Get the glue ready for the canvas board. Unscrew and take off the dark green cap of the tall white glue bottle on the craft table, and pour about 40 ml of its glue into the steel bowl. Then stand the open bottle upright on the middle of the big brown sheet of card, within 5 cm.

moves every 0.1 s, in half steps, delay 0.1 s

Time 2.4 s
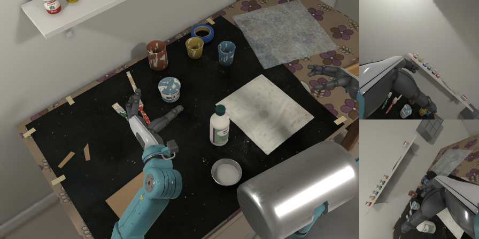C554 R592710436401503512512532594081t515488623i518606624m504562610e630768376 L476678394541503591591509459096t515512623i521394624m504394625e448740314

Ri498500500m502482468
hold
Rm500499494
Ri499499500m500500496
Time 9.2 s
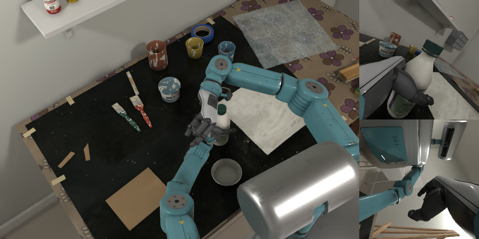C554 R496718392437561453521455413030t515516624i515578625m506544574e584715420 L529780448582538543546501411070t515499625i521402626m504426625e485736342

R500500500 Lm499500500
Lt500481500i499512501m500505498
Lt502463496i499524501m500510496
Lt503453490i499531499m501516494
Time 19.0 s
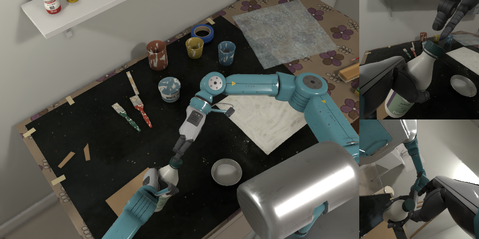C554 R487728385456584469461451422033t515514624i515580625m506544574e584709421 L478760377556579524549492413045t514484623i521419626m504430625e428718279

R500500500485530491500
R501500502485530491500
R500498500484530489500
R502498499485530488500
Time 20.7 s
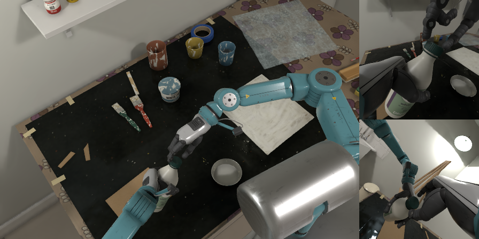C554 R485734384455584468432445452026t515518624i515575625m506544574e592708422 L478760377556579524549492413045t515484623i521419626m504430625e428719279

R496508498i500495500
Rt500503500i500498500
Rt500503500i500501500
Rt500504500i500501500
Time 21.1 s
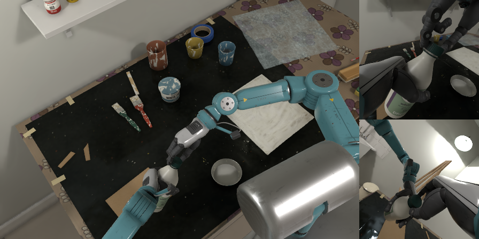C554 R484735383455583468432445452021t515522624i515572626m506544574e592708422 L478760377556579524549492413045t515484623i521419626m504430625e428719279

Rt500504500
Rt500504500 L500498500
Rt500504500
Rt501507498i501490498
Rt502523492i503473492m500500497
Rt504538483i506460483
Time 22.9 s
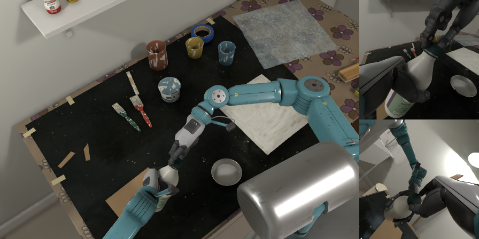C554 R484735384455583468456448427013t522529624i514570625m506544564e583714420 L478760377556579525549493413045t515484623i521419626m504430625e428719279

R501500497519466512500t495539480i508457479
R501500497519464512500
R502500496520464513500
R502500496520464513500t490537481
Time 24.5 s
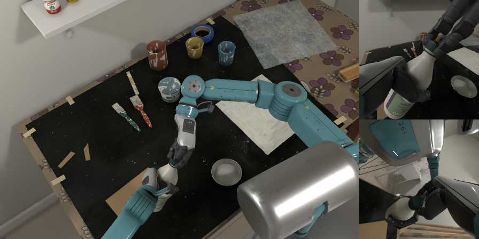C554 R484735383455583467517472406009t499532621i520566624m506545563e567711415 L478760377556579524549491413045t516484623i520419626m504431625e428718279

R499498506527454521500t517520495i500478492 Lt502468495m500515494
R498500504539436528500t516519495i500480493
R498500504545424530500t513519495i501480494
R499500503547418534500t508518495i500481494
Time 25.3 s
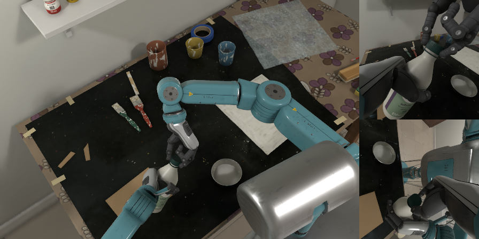C554 R484735383454582466589539474014t513528624i514570625m506545563e551695404 L478760377556579523550490414046t517485624i520418626m504431625e428718280

R500500504547416534500
R502500506547416534500
R500500504547416534500
R499500506547416534500
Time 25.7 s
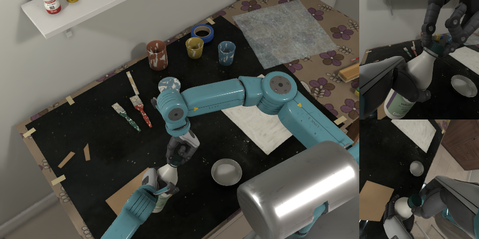C554 R484735383455583466575556535014t512528623i514570625m506545563e556687406 L478760377556579523550490414046t517485624i520418626m504431625e428718280

R499500506547416534500t505516496i503482495
R499498506546416535500
R499498506546416535500 Lt499467494m500515493
R499500503547414537500
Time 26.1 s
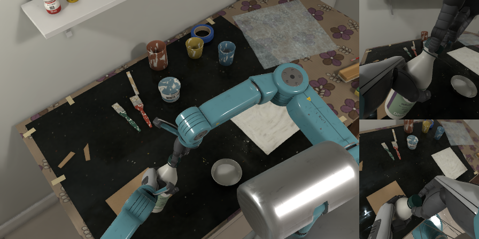C554 R484735384456583466515544589015t512526624i515569625m506545563e565685411 L478760377557579524550490414046t516485624i520418626m505431625e428718279

R499498503547414537500
R499498503546416535500
R498498501546416535500t505518495i503485496
R498498501544414536500
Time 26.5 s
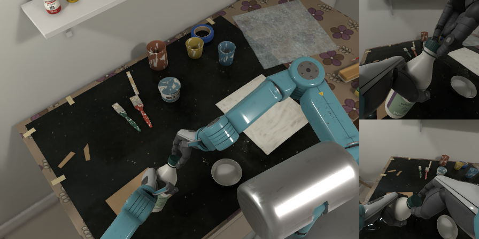C554 R484735384457584467458513590016t513526624i515568625m506545563e579689418 L478760377557578524550490414046t514485624i520418626m504430625e428718279

R498498501543416534500
R500498500539424532500
R499498498530442526500 Lt504468494
R499498498518462517500
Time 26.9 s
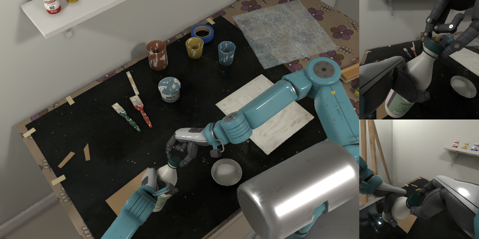C554 R484735384457584468417476551016t514526624i516568625m506545563e591695421 L478760377557578524549491414046t513484623i520418626m504430625e428718279

R499498498508480509500
hold
R501498497
hold
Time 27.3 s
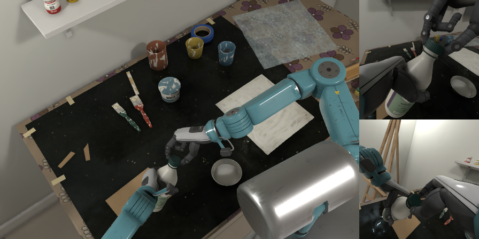C554 R484735384456584468413469538016t515526624i516568625m506545563e592695421 L478760377557578524549491413045t514484623i520418626m504430625e428718279

Rt503519494
R502494499
R503492501
R503490501
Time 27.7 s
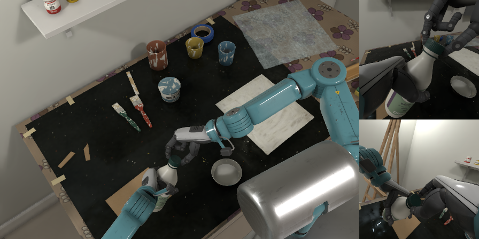C554 R484734384456584468413469538015t515526624i516568625m506545563e593694421 L478760377557579524549491413045t514484623i520418626m504430625e428718279

R503490501
R506488501
R506488501
Lt505468495i501515500
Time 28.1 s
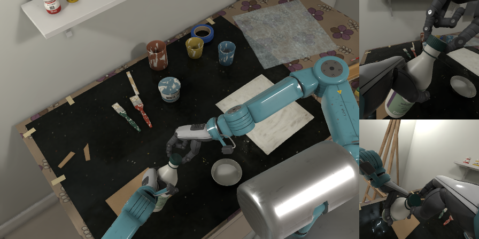C554 R485732385456584468413469538015t515527624i516569625m506545563e594693421 L478760377557579524549491413045t514484623i521418626m504430625e428718279

hold
Rt502512498i500490498
Rt502508499i500495499
hold
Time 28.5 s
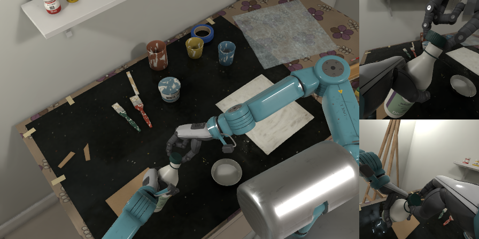C554 R485732385456584468413469538016t517527624i515570625m506545563e594693421 L478760377556579524549492413046t514485624i522418626m504430625e428719279

Ri501494499 Lt505466494
R504496502t500507498 L500498500
R510486508
R520486520503500498500e523472495
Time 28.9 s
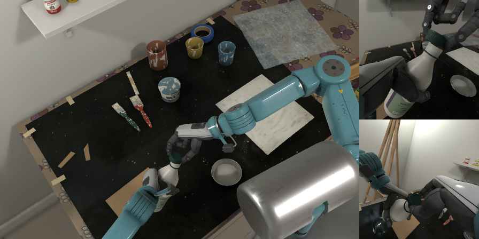C554 R486731386456584467413469538015t517527624i515571625m506545563e596692421 L478760377556579524549492413046t515485624i522418626m504430625e428719279

R529498538507500496500
R535518551510502494500 L503500505502500503500
R538542564512502490500t499506499i501492499 L509502518506500506500
R538560568514502489500 L524510537511498510500
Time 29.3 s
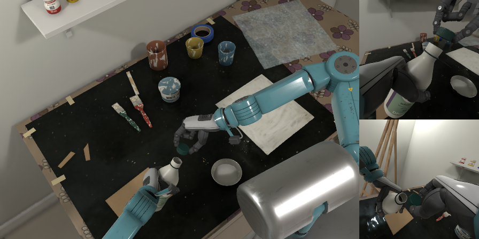C554 R493735396460588474412470537015t517527624i515571625m506545563e603689420 L479760378555580526549494413046t515485624i522418626m504431625e428720281

R537566569516502488500 L535518556519498514500
R538568568517502489500t499509498i501491498 L549526566525498517500
R538568568517502489500t500512497i502489497e523512499 L556532569529496520500
R537568566516502488500t500513497i502487497 L562538565530496521500
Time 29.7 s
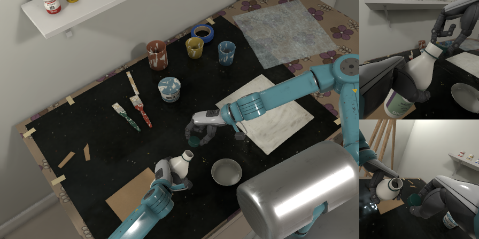C554 R502751413468594486410474534015t516527624i515569625m506545563e609692420 L490767394544580542550518415046t515485624i522418626m504431625e434731293

R536566567516502488500t501515496i502486496 L567542557530496521500t503462490i499520498m500515494e559582555
R538568568516502488500t501517495i502485496 L565548546527498521500t504456486i499527494m501522493e561580544
R539566570517504489500t501518495i502484496 L558548539527498523500t504456485m501523492e562574534
R538566568517504489500 L546544528522498527500t505457486i499524494m501524492e555556524
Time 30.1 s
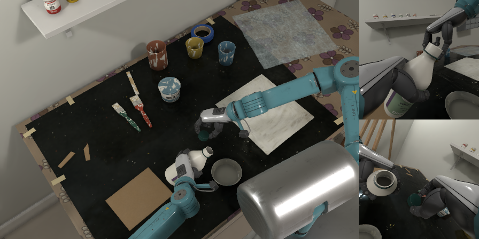C554 R510764426474597496409477533015t516527624i515569625m506545563e612696420 L501776403532576556547538420038t515482622i522426624m505432626e447748303

R536566567517502489500 L526536514514498529500t505457486i499521495m500525491e538534519
R536566567517502489500 L507526507506500532500e520514513
R537568566516502488500e503536501 L497522502503500534500e510504512
R536566565515502490500 L494516499502500529500t505455485m499525490e506498510
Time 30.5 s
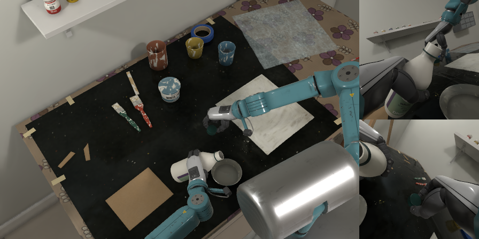C554 R518778441483598508407481532015t516528624i515569625m506545563e612702421 L503782406515578561537553424037t515483622i521429622m506433627e452752306

R533568560514502491500 L496512498499500522500
R524568546512502493500 L497506499499500513500
R513564527508502495500
R506554513
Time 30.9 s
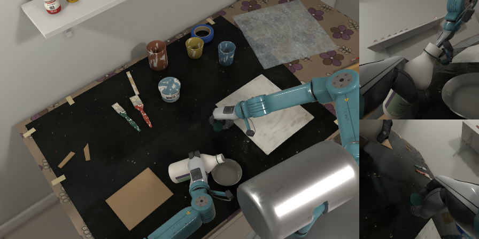C554 R523793451488598516407483532015t516528624i515569625m506545563e610711421 L502784406507579561531557424037t515483622i521429622m503434627e453752307

R503542505t500514496i502486496
R501530502t500508498i502491498
R500516500t499506499i501493499
R500508500
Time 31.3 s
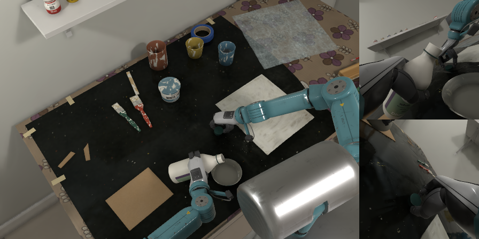C554 R524800452488598517407483532015t515527624i515570625m506545563e610716421 L502784406507579561531557424037t515483622i521429622m503434627e453752307

R500502500t500507498
Rt500508498i501492498
Rt500507498i501493498
Rt501509498i502491498
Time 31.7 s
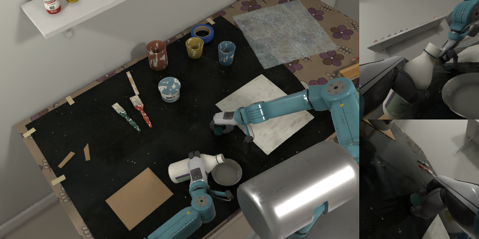C554 R524800452488598517407483532016t515527624i515570625m506545563e609716421 L502784406507579561531557424037t515483622i521429622m503434627e453752307

Rt501511498i502489498
Rt501509498i501491498
Rt501511498i501489498
Rt501513497i501487497
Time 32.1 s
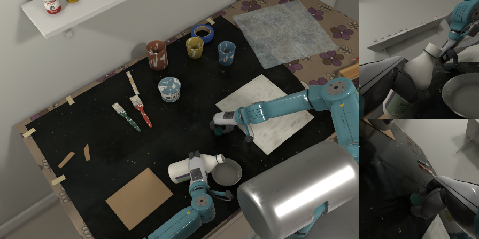C554 R524800452488598517407483532015t515527624i515570625m506545563e610716421 L502784406507579561531556424037t515483622i521429622m503434627e453752307

Rt502514496i502485496
Rt501509498i501491498 L500500500499500503500
Rt500501500i500499500 L500502500500502507500
Rt500499500i500501500 L499504498500504512500
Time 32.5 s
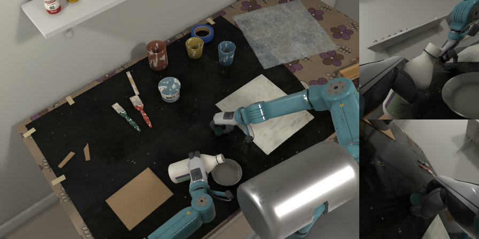C554 R524800452488598517407483532015t515527624i515570625m506545563e610716421 L502784406506579561530557424037t515483622i521429622m503434627e453752307

Rt500498500i500501500 L497506499500506519500
R502498499t500497500i500501500 L494502499502506525500
R502492499t500496500i500502500 L496492500501504528500
R506480498t500490500i500507500m500499503 L494482499500502531500
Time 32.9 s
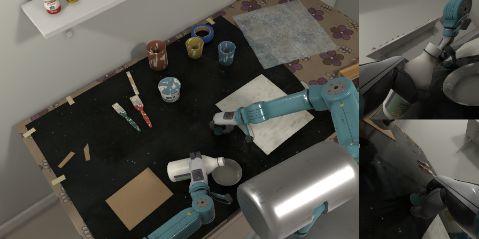C554 R524799452488598517407483532019t515524624i515573626m506545563e610716421 L501785406496578562518562423037t515483622i521429622m503434627e452751308

R517466501501502502500t500491500m500499507 L496476500500500533500
R536456508502504503500i500504500m500498507 L497476499499500532500e498480523
R558454517500508504500m500500506 L500474500499500532500e499478524
R573454525502510506500m500500505 L500474500499500532500e502482522
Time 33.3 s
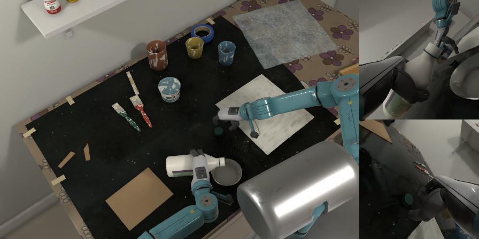C554 R531791454487597518408481535030t515516624i515579626m506543570e619711419 L499780406478576562503564423037t515483622i521429622m503434627e452747313

R580456530502510506500e578482474 L502474499500500531500e503484519
R575464528502510506500e568486473 L502478499500500526500e503486519
R553474521503508505500e547486480 L503484501500500519500e502490515
R531484511e526488488 L500490500500500512500e503494508
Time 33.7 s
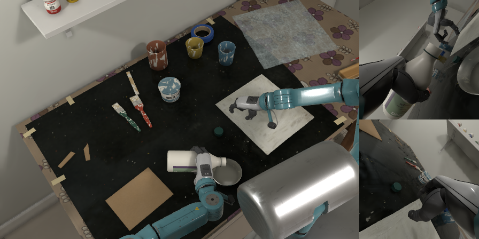C554 R546783459484596521412476541030t515515624i515579626m506543574e632707414 L499775406465570562491563423037t515483622i521429622m503434627e453745316

R513492506500502500500 L500494500e502496503
hold
R500500500
hold
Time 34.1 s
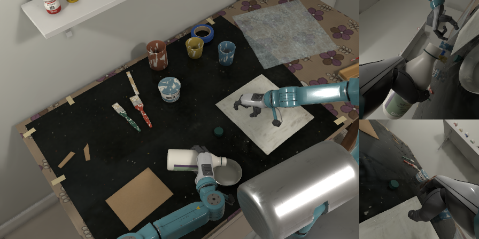C554 R547782460484596521412476541030t515515624i515579626m506543574e634706414 L499775406463569562490563423037t515483622i521429622m503434627e453744317

hold
hold
hold
R500500500
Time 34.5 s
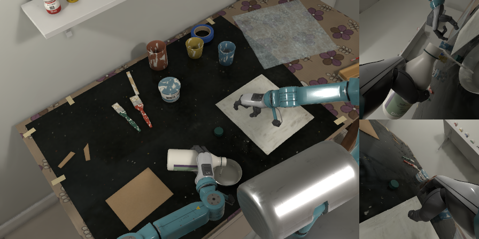C554 R548782460484596521412476541030t515515624i515579626m506543574e634706414 L499775406463569562490563423037t515483622i521429622m503434627e453744317

hold
hold
hold
hold
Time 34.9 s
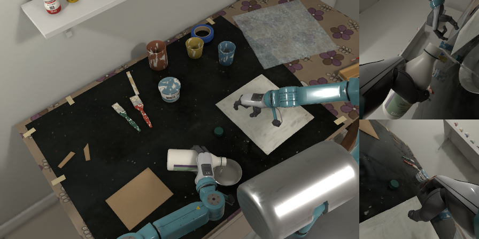C554 R548782460484596521412476541030t515515624i515579626m506543574e634706414 L499775406463569562490563423037t515483622i521429622m503434627e453744317

hold
hold
hold
hold
